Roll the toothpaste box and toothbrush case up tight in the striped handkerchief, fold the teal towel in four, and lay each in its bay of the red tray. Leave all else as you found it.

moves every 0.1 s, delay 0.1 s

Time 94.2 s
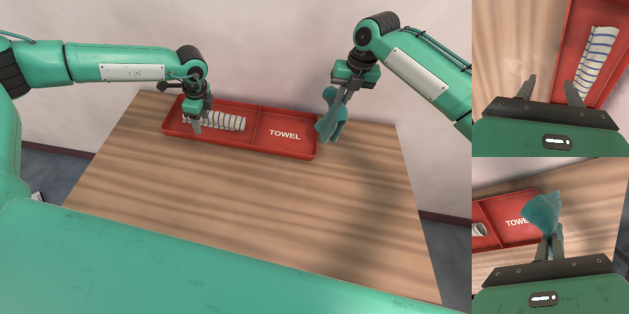C556 R580622382500600500597500477009e622575298 L472638377500600500522500597060e391559337 E514555

R508506496
R508515497500501498500
R503522498500500496500
R489525501499500494500
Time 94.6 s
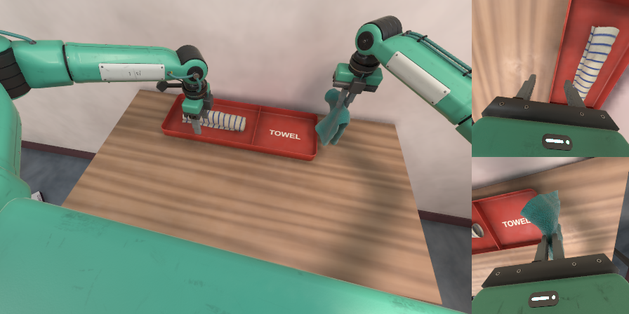C556 R582627381502600500597498476009e622578297 L472638377500600500522500597060e391559337 E514555

R477523505498501492500
R469522507498501489500
R468520507498500488500
R469519506498500488500e457500524
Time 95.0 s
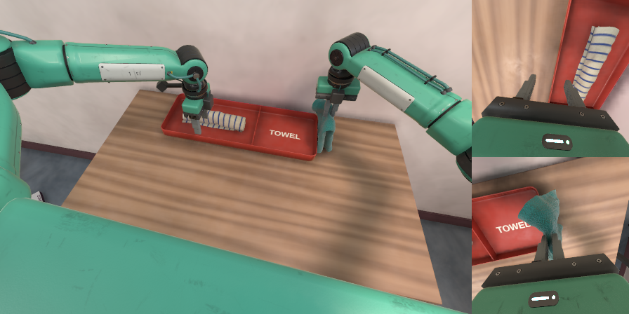C556 R572637383515599497596485476009e609581305 L472638377500600500522500597060e391559336 E514555

R471519506498500488500
R471518507498500488500
R472518506497500488500
R473517506498500489500
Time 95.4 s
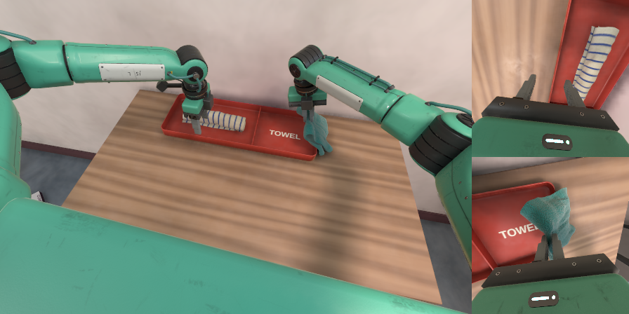C556 R561645386530595493593470477009e595581311 L472638377500600500522500597060e391559337 E514555

R475517505498500490500
R477516505498500491500
R478514505499500492500
R481512502500500494500
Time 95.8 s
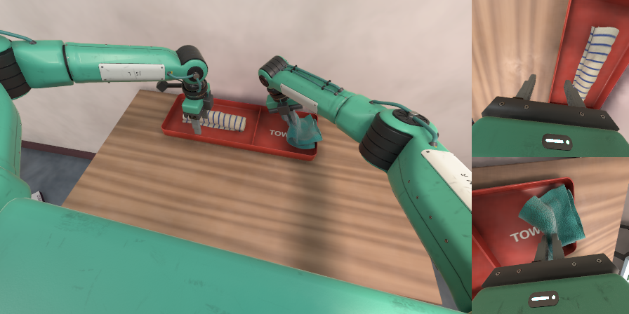C556 R549654389545589489586454479009e567584315 L472638376500600500522500597060e391559336 E514555

R483512498500499495500
R485512495499499496500
R485512494499500497500
R488508496500500497500
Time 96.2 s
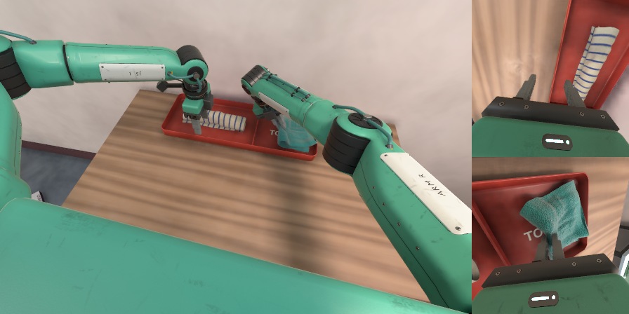C556 R541659389550585488583448480009e552587314 L472638376500600500522500597060e391559337 E514555

R492504498500500498514
R499500498500500499500
R504497496500500499516
R507494495
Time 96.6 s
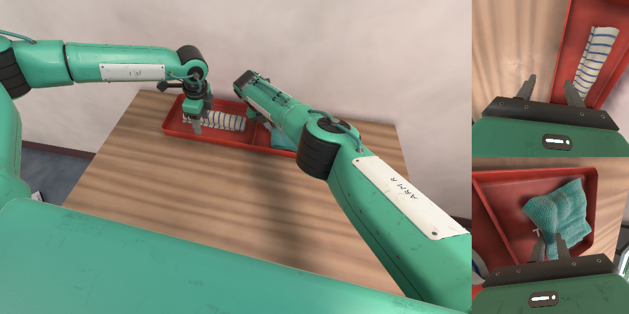C556 R538662389552584487582446480023e544587313 L472638377500600500522500597060e392559337 E514555

R506491495
R500488497
R495486498
R496490498
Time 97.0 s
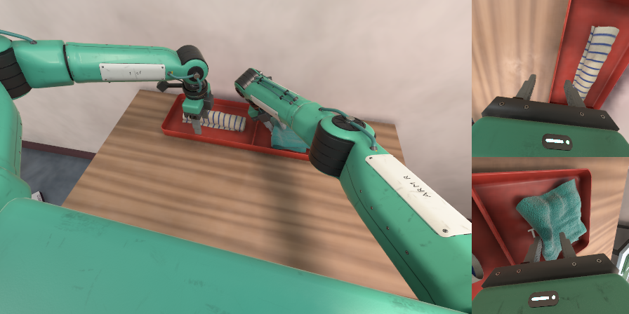C556 R538658388553584487582446480038e550585314 L472638376500600500522500597060e391559336 E514555

hold
hold
hold
hold
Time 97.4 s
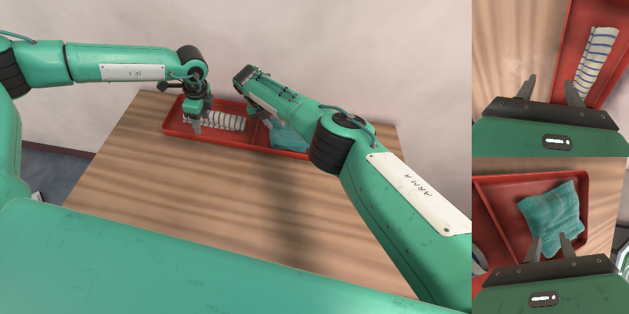C556 R538657388553584487581445480038e550585315 L472638377500600500522500597060e391559337 E514555

hold
R501498496
hold
hold
R501498497
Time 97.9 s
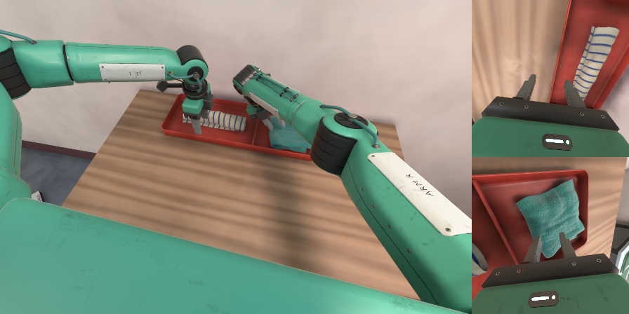C556 R538656388553584487581445480038e551585315 L472638377500600500522500597060e391559337 E514555

hold
R501497498
R500493498501500503500
R500486497501500506500
